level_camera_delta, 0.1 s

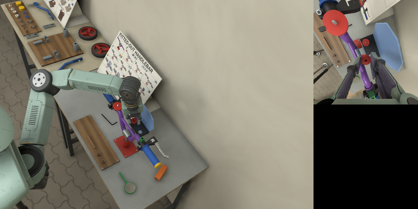R 38 1034 724, 12 99 11, 97 -14 21, 25. Base. Camera 1263, 11 78 62, 99 -14 0

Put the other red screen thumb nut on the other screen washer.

R527521497491458498475
